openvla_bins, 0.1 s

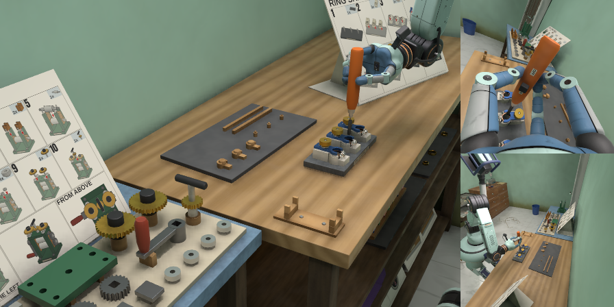R 251 -162 1177, -78 35 -52, -62 -34 71, 12, tips 0 -31 146, 5 3 143, -4 3 145. Base. Camera 584, -2 -89 -46

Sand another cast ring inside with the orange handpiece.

128 128 128 128 128 128 48 128 128 128 128 128 128 128 128 128 128 128 128
